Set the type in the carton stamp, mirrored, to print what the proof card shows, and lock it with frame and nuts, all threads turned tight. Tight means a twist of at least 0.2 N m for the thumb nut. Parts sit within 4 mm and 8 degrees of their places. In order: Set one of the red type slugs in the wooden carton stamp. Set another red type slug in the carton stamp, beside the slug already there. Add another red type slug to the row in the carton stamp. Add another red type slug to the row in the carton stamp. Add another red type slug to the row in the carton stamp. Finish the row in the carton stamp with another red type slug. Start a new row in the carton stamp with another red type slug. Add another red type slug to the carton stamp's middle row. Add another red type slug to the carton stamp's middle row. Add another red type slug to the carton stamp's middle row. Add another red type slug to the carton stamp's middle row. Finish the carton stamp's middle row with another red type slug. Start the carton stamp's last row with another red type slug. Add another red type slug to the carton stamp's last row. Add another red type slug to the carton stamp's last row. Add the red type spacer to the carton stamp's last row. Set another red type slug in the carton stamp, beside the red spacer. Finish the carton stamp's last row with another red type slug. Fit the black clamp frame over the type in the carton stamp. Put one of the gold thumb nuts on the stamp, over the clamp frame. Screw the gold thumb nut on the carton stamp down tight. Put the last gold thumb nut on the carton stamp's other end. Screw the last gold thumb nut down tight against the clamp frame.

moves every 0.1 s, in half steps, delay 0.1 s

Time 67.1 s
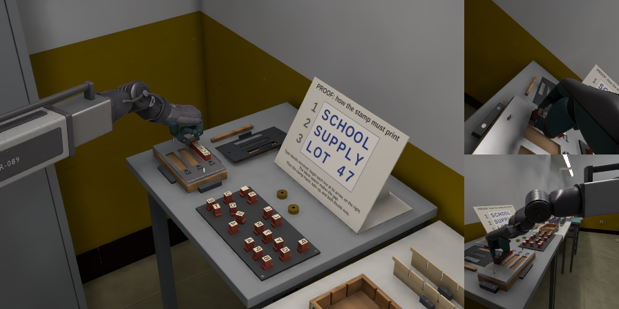C534 R467729600517598511585479549000t515537621i516563622m507532570r492529564l483531557e422682558

R502504498495500509500
R508506503487500520500
R509506505484500524500
R509506505486500524500
R508504503492500515500
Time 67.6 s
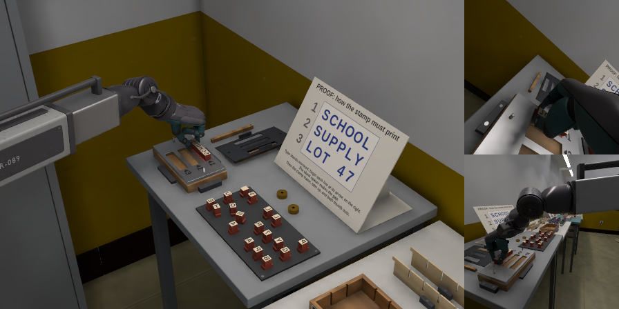C534 R468731601505600503587494549000t515538621i516564622m507532570r492529564l483531557e427679561

hold
R502500498
hold
R502500498500500502500t502510497i501489498
Rt501503499i501496499r500500499
R500500498t500499500i500501500r500500501
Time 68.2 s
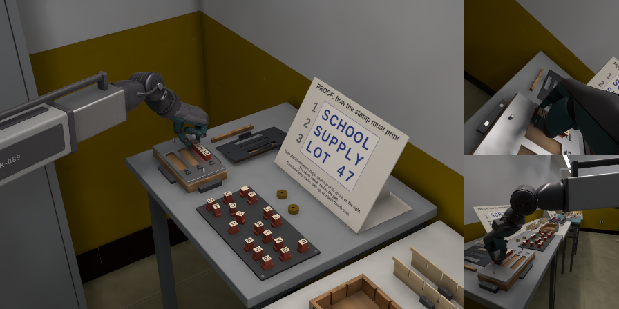C534 R468731601500600501587500549000t515537622i516564622m507532570r492529564l483531557e431678564

Rr499500500
Ri500501500r500500499
Rt500499500r500500499
Rt500497500i500503500
R500498498t500495500i500504500
R498498498t500497500
R499500496t500496500m500500503r500500503l500500502
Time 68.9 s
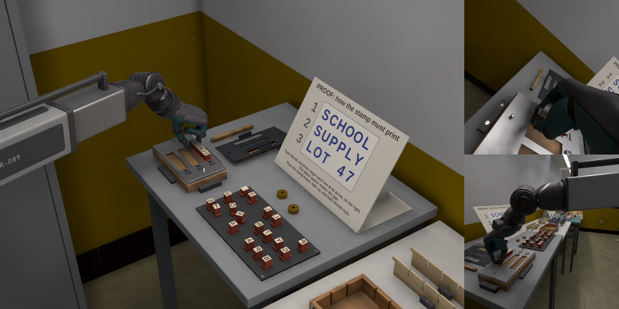C534 R468731601500600501587500549001t515533622i516568622m507532570r492529565l483531557e431678564

R499500496t500494500i499502500m499502510l499501505
R500500498t500494500m499501508r499501509l500500506
Rm499501508l500501509
Rt500498500i500499500m500503508r499501506l500500505
Rr500501503l500501503
